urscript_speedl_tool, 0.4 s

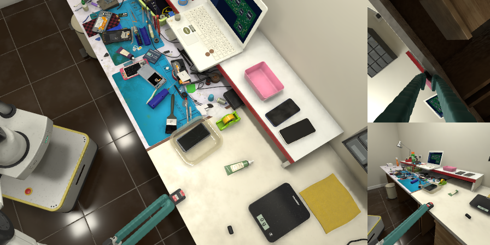R -59 1166 80, 76 -9 64, -41 71 58, 18. Camera 1179, 1 93 36, 100 -1 0

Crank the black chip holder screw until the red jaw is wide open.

speedl(in_tool([0.000, 0.000, 0.000, 0.00, 0.00, 0.00]), a=5)
rq_move(255)
